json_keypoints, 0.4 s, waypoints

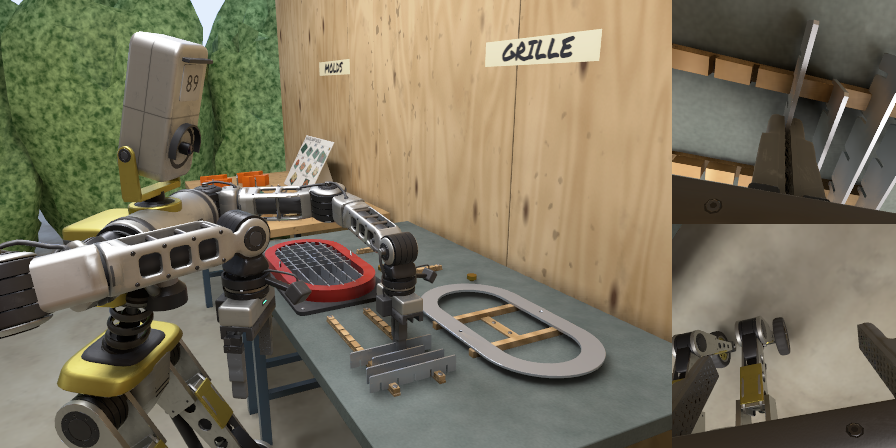R 329 -280 156, 0 0 -100, 0 -100 0, 110. L 526 36 34, 0 0 -100, 53 -85 0, 2. Base. Camera 589 -947 569, -18 95 -27, 98 18 -4
{"right": {"points": [328.6, -280.1, 276.0, 328.6, -215.1, 156.0, 328.6, -345.1, 156.0]}, "left": {"points": [525.6, 35.3, 154.0, 531.4, 26.2, 33.9, 519.7, 45.0, 34.0]}, "base": [0.0, 0.0, 0.000]}

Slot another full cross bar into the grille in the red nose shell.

{"right": {"points": [328.5, -280.1, 276.1, 328.4, -215.0, 156.1, 328.4, -345.0, 156.1]}, "left": {"points": [517.5, 51.1, 208.1, 522.4, 43.0, 88.0, 511.6, 60.0, 88.1]}, "base": [0.3, 0.1, 0.000]}
